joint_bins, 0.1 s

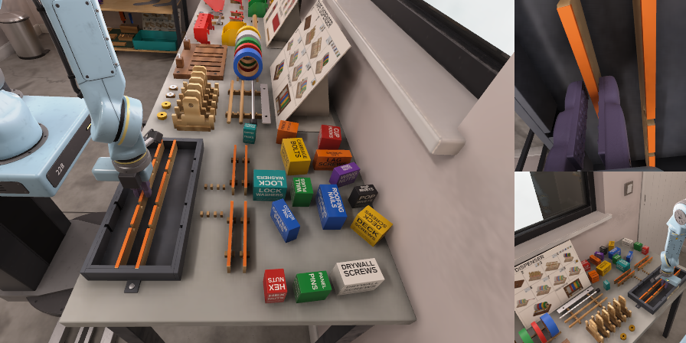R joints 5 37 -18 132 37 18 25, 413 -128 34, 0 -1 -100, 100 0 0, 10. Torso joints 517. Base. Camera 630 -509 510, 5 69 -73, 100 -2 6

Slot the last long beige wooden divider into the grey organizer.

128 128 128 128 128 128 128 53 128 128 128 128
